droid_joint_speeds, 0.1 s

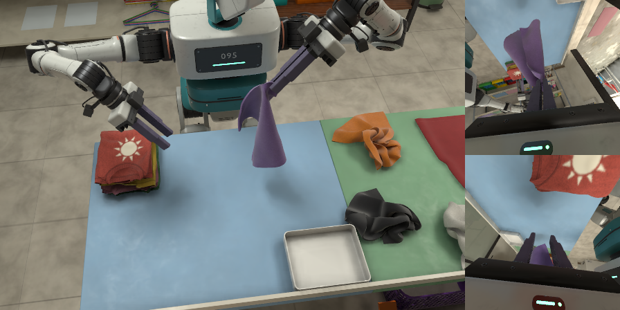R joints 125 75 -97 115 -52 75 -37, 403 -206 200, 21 60 -77, -97 20 -11, 39. L joints 122 40 -69 81 -53 86 -28, 453 74 407, 22 -71 -67, 97 11 20, 4. Torso joints 210. Base. Camera 1165 -114 1115, -60 7 -80, 13 99 -1

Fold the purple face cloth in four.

[-0.07, 0.04, 0.03, -0.02, 0.09, -0.03, -0.32, 0.70, 0.05, 0.04, 0.04, -0.02, 0.10, 0.03, 0.18, 0.95, 0.000, 0.000, 0.000, 0.00]
